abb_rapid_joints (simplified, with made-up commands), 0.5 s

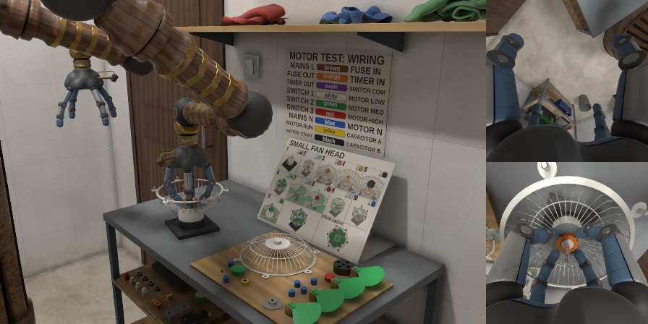R joints 15 54 -91 85 54 -85 29, 611 86 110, 0 1 -100, 73 68 1, 53, tips 0 -36 179, 36 0 179, 0 36 179, -37 0 179. L joints -18 70 87 107 -71 -99 3, 561 562 324, 0 0 -100, 0 -100 0, 195, tips 0 110 179, 110 0 179, 0 -110 179, -110 0 179. Torso joints 534. Base. Camera -330 -930 634, 73 62 -28, 64 -77 -1
T_ROB_R: MoveAbsJ [15.0,54.4,-91.5,84.7,54.3,-85.2,28.6], v10, fine, tool0;
T_ROB_R: g_MoveTo 52.8;
T_ROB_R: Set_thumb [0.0,-36.4,179.2];
T_ROB_R: Set_index [36.5,-0.4,179.0];
T_ROB_R: Set_middle [-0.4,36.0,178.8];
T_ROB_R: Set_ring [-36.7,-0.3,179.0];
T_ROB_L: MoveAbsJ [-17.6,70.0,86.7,106.5,-71.5,-98.6,3.1], v10, fine, tool0;
T_ROB_L: g_MoveTo 195.4;
T_ROB_L: Set_thumb [0.0,109.8,178.8];
T_ROB_L: Set_index [109.7,0.0,178.8];
T_ROB_L: Set_middle [0.0,-109.8,178.8];
T_ROB_L: Set_ring [-109.8,0.0,178.8];
Set_torso [533.8];
Set_base [0.0,0.0,0.0];

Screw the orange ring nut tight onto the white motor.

T_ROB_R: MoveAbsJ [14.8,54.2,-91.0,84.4,54.2,-85.5,31.3], v10, fine, tool0;
T_ROB_R: g_MoveTo 41.4;
T_ROB_R: Set_thumb [0.0,-29.3,179.3];
T_ROB_R: Set_index [31.5,-0.4,179.0];
T_ROB_R: Set_middle [-0.4,31.0,178.8];
T_ROB_R: Set_ring [-31.7,-0.3,179.0];
